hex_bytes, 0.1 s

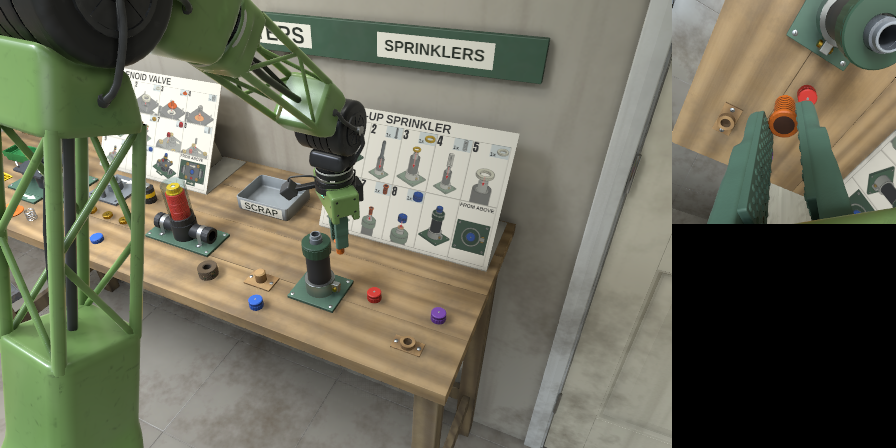R -29 613 752, 1 100 0, -31 0 95, 19. Base. Camera 799, -4 60 80, 100 6 0

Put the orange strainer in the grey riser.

83C9197BA7FA81071EE01800800800
